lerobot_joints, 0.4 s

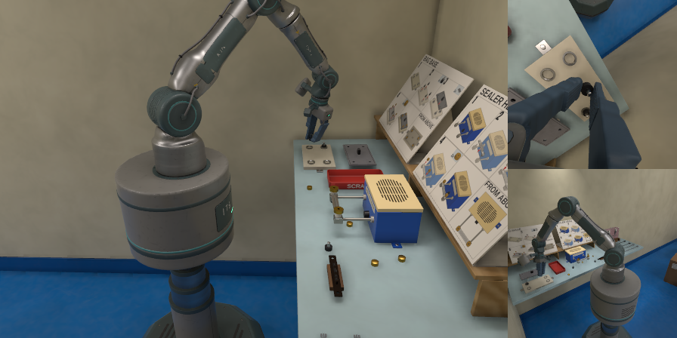R joints -46 41 101 22 42 -20, 366 444 103, -21 15 -97, -74 63 25, 18. Torso joints 205. Base. Camera 527 -956 644, -24 87 -43, 97 25 -5
{"j1.pos": -46.5, "j2.pos": 40.5, "j3.pos": 101.1, "j4.pos": 22.1, "j5.pos": 42.3, "j6.pos": -20.2, "grip.pos": 20, "t1.pos": 205.0, "forward.pos": 0.0, "left.pos": 0.0, "turn_left.pos": 0.0}

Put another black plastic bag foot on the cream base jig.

{"j1.pos": -53.1, "j2.pos": 49.0, "j3.pos": 88.8, "j4.pos": 22.1, "j5.pos": 43.7, "j6.pos": -12.9, "grip.pos": 15, "t1.pos": 205.1, "forward.pos": 0.0, "left.pos": -0.2, "turn_left.pos": 0.0}
